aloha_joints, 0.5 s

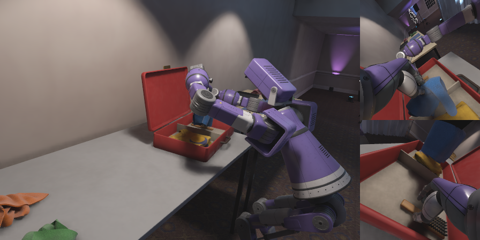R joints 121 24 -74 46 113 -91 -81, 632 -121 45, 1 -1 -100, -24 97 -1, 37, tips 15 21 124, 21 72 125, 4 73 126, -12 72 122. L joints 150 42 -87 89 128 -72 -30, 530 71 253, 2 -8 -100, -17 98 -9, 4, tips 13 -34 125, 21 -53 126, 3 -53 127, -13 -48 122. Torso joints 251. Base. Camera -317 1262 604, 62 -72 -31, -73 -67 9
[2.613, 0.737, -1.513, 1.549, 2.226, -1.253, -0.524, 0.04, 0.013, -0.034, 0.125, 0.021, -0.053, 0.126, 0.003, -0.053, 0.127, -0.013, -0.048, 0.122, 2.114, 0.416, -1.289, 0.809, 1.964, -1.582, -1.408, 0.38, 0.015, 0.021, 0.124, 0.021, 0.072, 0.125, 0.004, 0.073, 0.126, -0.012, 0.072, 0.122, 0.251, 0.000, 0.000, 0.000]

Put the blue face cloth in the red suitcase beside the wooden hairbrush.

[2.614, 0.735, -1.512, 1.548, 2.226, -1.254, -0.523, 0.00, 0.022, -0.083, 0.097, 0.018, -0.024, 0.110, 0.005, -0.036, 0.117, -0.012, -0.047, 0.122, 2.242, 0.494, -1.282, 0.921, 2.024, -1.604, -1.196, 0.38, 0.015, 0.021, 0.124, 0.021, 0.072, 0.125, 0.004, 0.073, 0.126, -0.012, 0.072, 0.122, 0.251, 0.000, 0.000, 0.000]
